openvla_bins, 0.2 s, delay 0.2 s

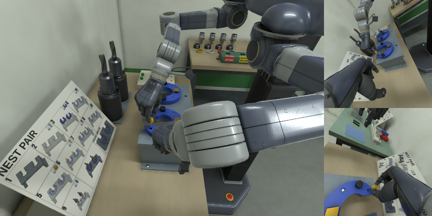R -42 34 656, -8 77 63, -54 50 -68, 3, tips 18 34 124, 18 58 126, 6 45 63, -10 43 56, -22 42 51. L 35 117 433, -3 77 64, 29 62 -73, 34, tips 15 -13 124, 15 -80 125, 6 -44 74, -10 -40 66, -21 -39 59. Base. Camera 656, 3 -77 -64

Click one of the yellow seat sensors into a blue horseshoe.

128 131 131 128 128 128 0 128 128 128 128 128 128 128 128 128 128 128 128 128 128 128 128 128 128 128 128 128 89 128 128 128 128 128 128 128 128 128 128 128 128 128 128 128 128 128 128
